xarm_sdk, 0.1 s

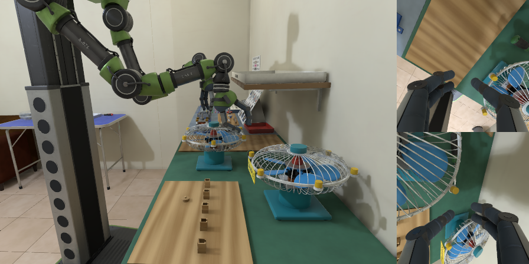R 707 -33 199, 57 6 -82, 75 38 55, 29, tips 0 -24 145, 12 23 147, -12 23 146. L 514 262 218, 0 0 -100, 65 -76 0, 29, tips 0 24 146, 12 -23 147, -12 -23 147. Base. Camera 764 -911 407, -24 94 -25, 97 24 -3
right.set_servo_cartesian([706.6, -33.2, 199.4, 146.1, 9.6, 110.4])
right.set_gripper_position(197)
right.move_thumb(0.0, -23.7, 145.5)
right.move_index(11.5, 22.9, 146.6)
right.move_middle(-11.5, 22.6, 146.2)
left.set_servo_cartesian([514.2, 261.8, 218.0, -179.9, 0.1, 40.2])
left.set_gripper_position(199)
left.move_thumb(0.0, 23.5, 145.5)
left.move_index(11.5, -23.1, 146.6)
left.move_middle(-11.5, -22.9, 146.8)
base.move(0.0, 0.0, 0.0)

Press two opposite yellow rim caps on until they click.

right.set_servo_cartesian([702.6, -54.1, 199.5, 145.2, -3.1, 91.8])
right.set_gripper_position(199)
right.move_thumb(0.0, -23.9, 145.5)
right.move_index(11.5, 23.6, 146.6)
right.move_middle(-11.5, 21.9, 146.3)
left.set_servo_cartesian([522.9, 242.4, 221.1, -180.0, 0.1, 40.2])
left.set_gripper_position(202)
left.move_thumb(0.0, 23.8, 145.6)
left.move_index(11.5, -23.4, 146.7)
left.move_middle(-11.5, -23.3, 146.9)
base.move(-0.1, 0.0, 0.0)
